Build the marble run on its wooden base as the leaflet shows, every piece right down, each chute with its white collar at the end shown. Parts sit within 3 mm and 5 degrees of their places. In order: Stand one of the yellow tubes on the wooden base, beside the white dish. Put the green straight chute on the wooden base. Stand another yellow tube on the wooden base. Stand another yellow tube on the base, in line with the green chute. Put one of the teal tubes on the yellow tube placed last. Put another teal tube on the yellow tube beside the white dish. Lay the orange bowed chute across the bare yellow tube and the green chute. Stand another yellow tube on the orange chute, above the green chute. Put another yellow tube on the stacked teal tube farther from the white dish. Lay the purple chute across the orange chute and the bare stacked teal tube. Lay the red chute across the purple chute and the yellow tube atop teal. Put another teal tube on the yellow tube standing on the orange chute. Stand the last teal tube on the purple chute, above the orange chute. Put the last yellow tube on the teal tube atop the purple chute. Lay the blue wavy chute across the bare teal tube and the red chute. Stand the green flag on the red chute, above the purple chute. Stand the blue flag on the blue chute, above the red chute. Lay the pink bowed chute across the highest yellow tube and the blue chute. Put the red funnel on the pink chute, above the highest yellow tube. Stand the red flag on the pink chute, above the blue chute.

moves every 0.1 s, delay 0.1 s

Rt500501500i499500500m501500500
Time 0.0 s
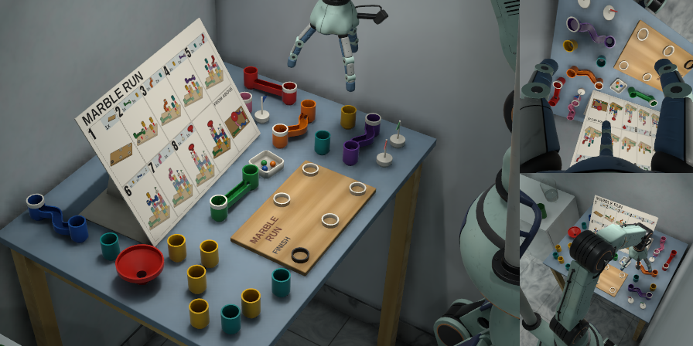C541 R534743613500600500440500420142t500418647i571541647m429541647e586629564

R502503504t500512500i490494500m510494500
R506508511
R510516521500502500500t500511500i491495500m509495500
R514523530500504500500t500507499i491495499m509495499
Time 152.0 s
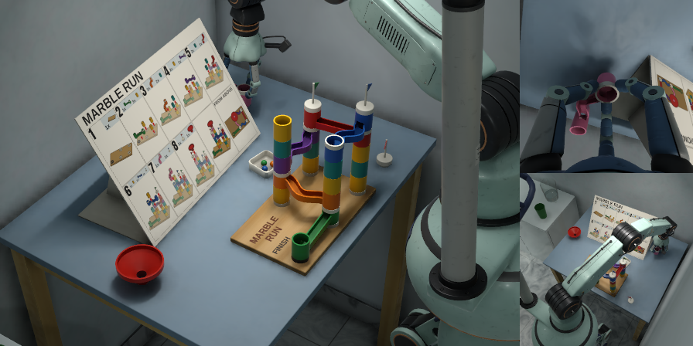C541 R488782654496600496446495416028t500479646i520511646m481511646e538676595

R503450489500527500500
R504450484499534499500
R504452481499539499500
R505457478499542500500
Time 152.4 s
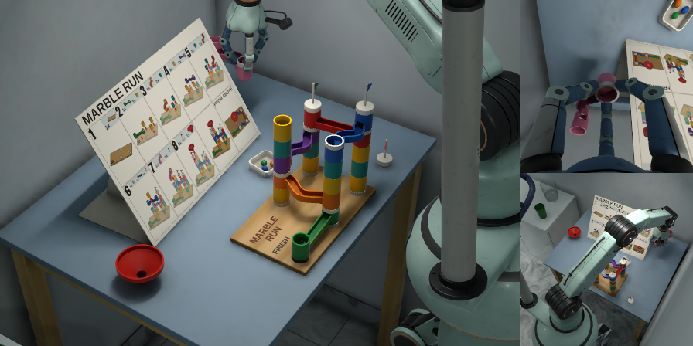C541 R490760649495600498415495448028t500479646i520511646m481511646e542659586

R506462475499543500500t500517492i479488488m521487488
R507467472499544500500
R507471470499543500500
R507474469499543499500
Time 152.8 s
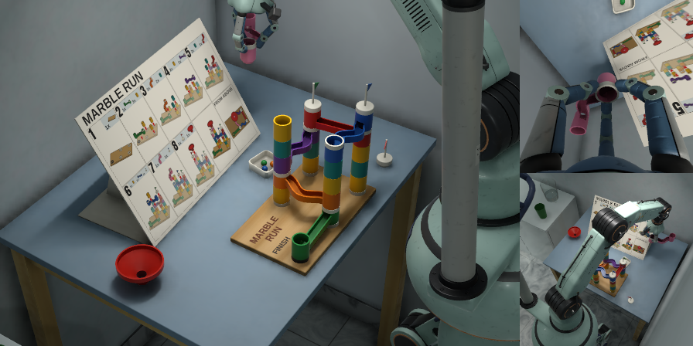C541 R492746639494600501400494503028t500479646i520511646m481511646e547647577

R507478468499543499500
R507481466499544500500
R508482464500545500500
R509485463499544499500
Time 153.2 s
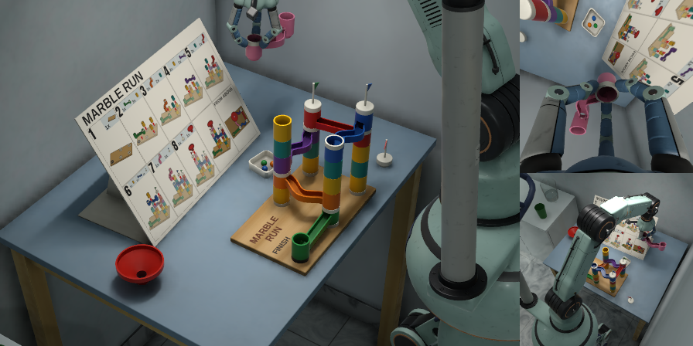C541 R496735623497600505428494570028t500479646i520511646m481511646e555634563

R509487461499544500500
R509487460499543500500
R510487457499543500500
R511487453499542500500
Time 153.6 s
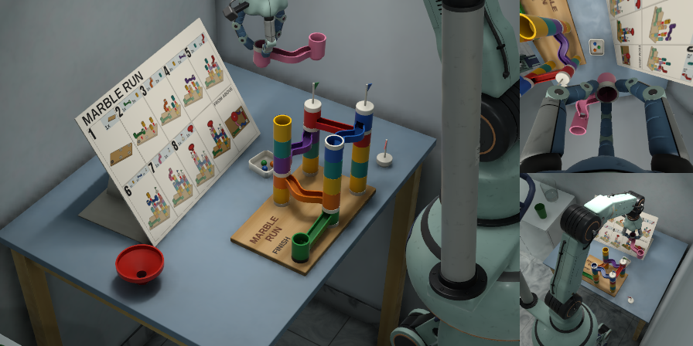C541 R500728606500600506486494599028t500479646i520511646m481511646e562627551

R511486451499540499500
R511488451499533499500
R511493452499526500500
R510504459499517500500
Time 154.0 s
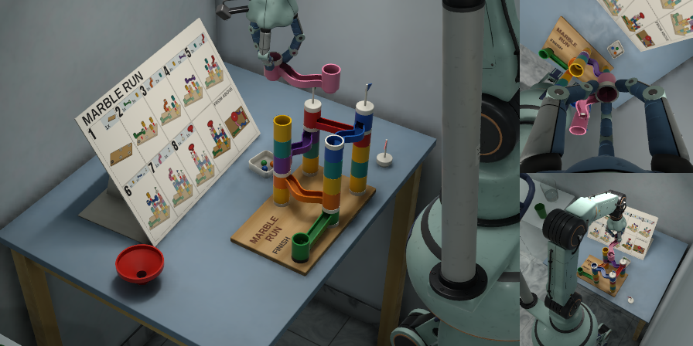C541 R505724587503600505535494593028t500479646i520511646m481511646e570622543

R507514470499509500500
R503517483499504500500i480487489m521488488
R501515493
R501509498
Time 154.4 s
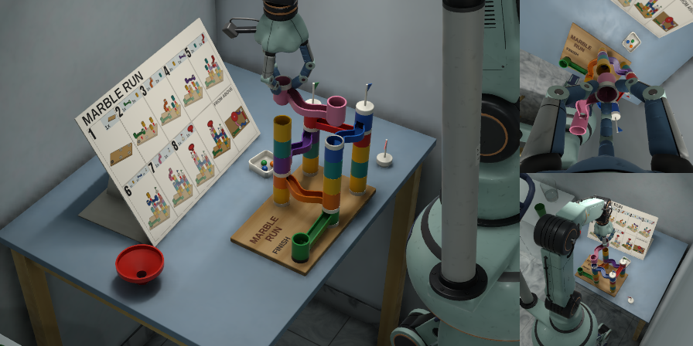C541 R508729573503600505551494586028t500479646i520511646m481511646e574621539

R500503500499500500500
hold
hold
hold
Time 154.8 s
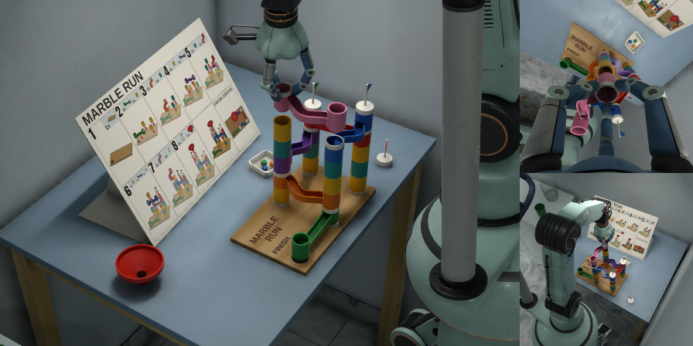C541 R509730573503600504551495586028t500479646i520511646m481511646e574621540

R500508501499501500500
R501515501497502501500
R501515501
R500512500
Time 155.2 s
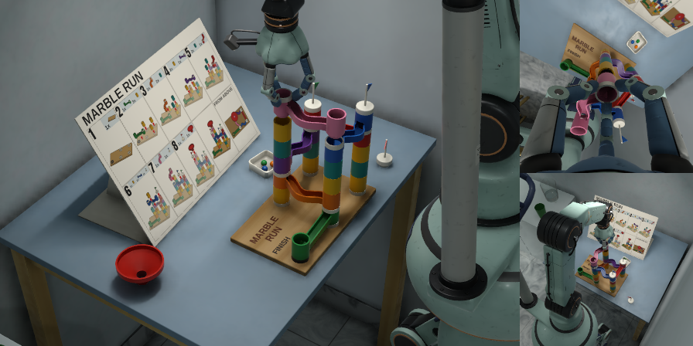C541 R509734573503600501553498585028t500479646i520511646m481511646e572622541

R500510499
R500507500
R500505500
R501505499500499500500
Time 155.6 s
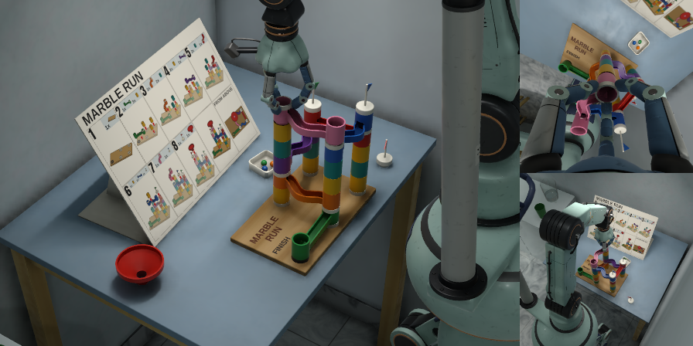C541 R509738573503600501553498585028t500479646i520511646m481511646e569622542

R500504499
R500503500
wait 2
Rt500514494i484491492m516490492
R500501500t500505498i494497498m506496498
Rt500499500i501500500m499500500
R500501500t500497500i503501500m497501500
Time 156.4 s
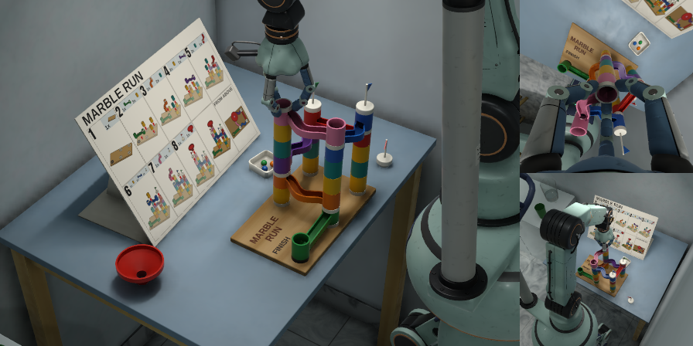C541 R509739573503600501552498585028t500479646i520511646m481511646e569623542

Rt500495500i504502500m496502500
R500499500t500498500i501501500m499501500
R500491499t500492500i507504500m493505500
R498483498t500481500i516510500m483510500
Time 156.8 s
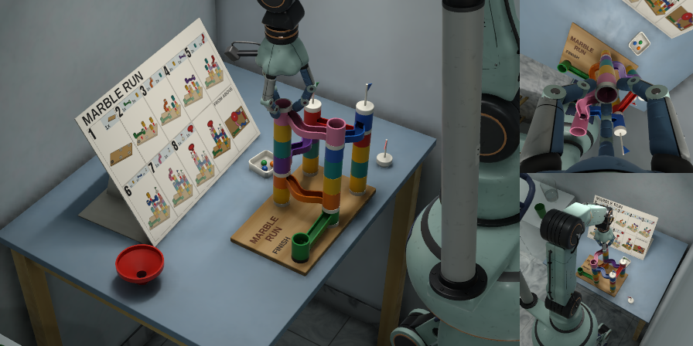C541 R509739573503600501552498585036t500474646i523513646m478513646e569623542

R489481491t500470500i526515500m473515500
R478486483t500470500i526515500m473515500
R466496475
R459506470499499500500
